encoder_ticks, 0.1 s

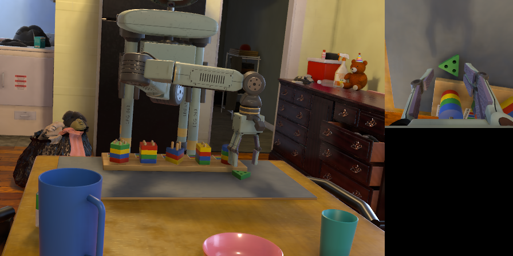R joints 30 106 -87 111 -74 88 68, 634 208 64, -1 0 -100, 21 -98 0, 66. Torso joints 560. Base. Camera 2036 -239 451, -96 19 -20, 17 98 8
2387,3249,1058,3306,1205,3044,2827,66,560,0,0,2048

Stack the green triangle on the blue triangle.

2382,3242,1047,3306,1190,3033,2825,66,560,0,0,2048
